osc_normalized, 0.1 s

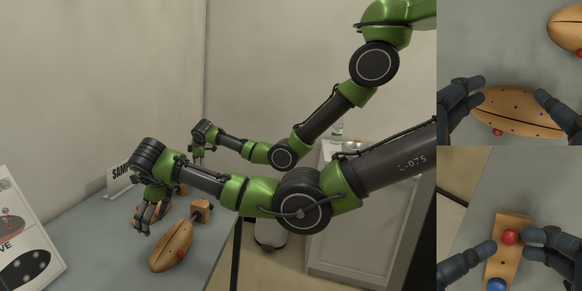R 585 -583 32, 2 -7 -100, -27 96 -7, 26, tips 0 -22 130, 12 21 131, -12 21 131. L 682 -94 89, 19 -4 -98, -38 -93 -3, 59, tips 0 39 145, 12 -37 146, -12 -37 146. Base. Camera 527 564 543, -3 -95 -32, -100 1 5

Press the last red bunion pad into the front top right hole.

[0.001, 0.000, -0.018, 0.000, 0.000, 0.000, 0.58, 0.000, 0.000, 0.000, 0.000, 0.000, 0.000, 0.000, 0.000, 0.000, 0.000, 0.000, 0.000, 0.000, 0.000, 0.000, 0.06, 0.000, 0.000, 0.000, 0.000, 0.000, 0.000, 0.000, 0.000, 0.000, 0.000, 0.000, 0.000]
